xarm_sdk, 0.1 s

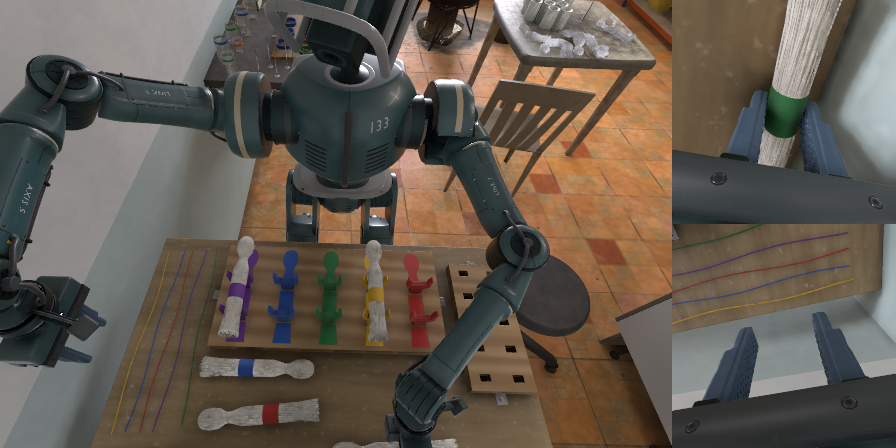R 515 -405 221, -1 0 -100, 100 1 -1, 46. L 646 131 -4, 34 3 -94, 94 4 34, 27. Base. Camera 650 -20 771, -56 0 -83, -3 100 2
right.set_servo_cartesian([514.6, -405.3, 221.2, -179.5, 0.0, 90.3])
right.set_gripper_position(354)
left.set_servo_cartesian([645.7, 131.2, -4.4, 160.3, -0.6, 92.8])
left.set_gripper_position(212)
base.move(0.0, 0.0, 0.0)

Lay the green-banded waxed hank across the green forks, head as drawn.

right.set_servo_cartesian([514.7, -405.4, 221.1, -179.5, 0.0, 90.3])
left.set_servo_cartesian([645.5, 130.7, -0.9, 160.3, -0.6, 92.6])
left.set_gripper_position(4)
base.move(-0.1, 0.1, 0.0)
